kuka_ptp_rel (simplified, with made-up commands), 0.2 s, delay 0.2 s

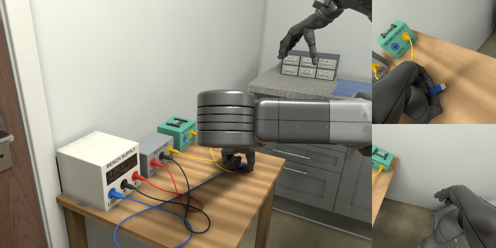R joints 127 29 -80 112 -94 98 -98, 433 -57 303, 0 0 -100, 100 0 0, 96, tips 15 -12 123, 21 106 124, 4 106 125, -13 107 122, -28 104 102. L joints 108 58 -123 132 37 -55 93, 431 183 -5, -1 -13 -99, -100 7 0, 4, tips 18 -32 106, 18 -59 107, 6 -43 72, -10 -41 64, -21 -39 58. Torso joints 207. Base. Camera -91 867 501, 69 -61 -39, -66 -75 1

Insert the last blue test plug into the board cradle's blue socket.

L: PTP_REL {A1 1.70, A2 0.48, A3 0.59, A4 0.72, A5 2.45, A6 -0.61, A7 -1.27}
L: GRIP(0.0)
L: SET_middle({middle_x 0.0, middle_y 0.0, middle_z -1.4})
L: SET_ring({ring_x 0.0, ring_y 0.0, ring_z -1.2})
L: SET_little({little_x -0.5, little_y 0.2, little_z -1.6})
